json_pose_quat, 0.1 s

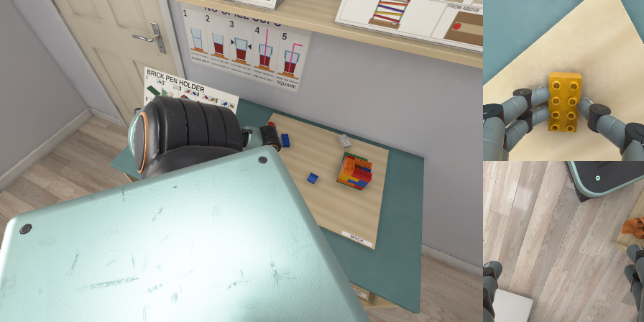R 248 -332 743, 0 0 -100, 34 94 0, 126, tips 0 -75 146, 12 74 147, -12 74 147. L 292 449 833, 0 0 -100, -8 100 0, 26, tips 0 22 145, 12 -21 146, -12 -21 146. Base. Head 71 55. Camera 75 69 1588, 19 53 -82, 94 -33 0
{"right": {"position": [0.248, -0.332, 0.743], "rotation": [0.001, -0.175, -0.985, 0.000], "gripper": 0.126, "thumb": [0.000, -0.075, 0.146], "index": [0.012, 0.074, 0.147], "middle": [-0.012, 0.074, 0.147]}, "left": {"position": [0.292, 0.449, 0.833], "rotation": [0.001, -0.040, 0.999, -0.001], "gripper": 0.026, "thumb": [0.000, 0.022, 0.145], "index": [0.012, -0.021, 0.146], "middle": [-0.012, -0.021, 0.146]}, "base": [0.000, 0.000, 0.000], "head": [1.235, 0.968]}

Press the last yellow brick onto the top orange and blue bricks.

{"right": {"rotation": [0.002, -0.175, -0.985, 0.000]}, "left": {"position": [0.291, 0.449, 0.837], "gripper": 0.010, "thumb": [0.000, -0.009, 0.129], "index": [0.012, 0.005, 0.136], "middle": [-0.012, 0.003, 0.136]}}
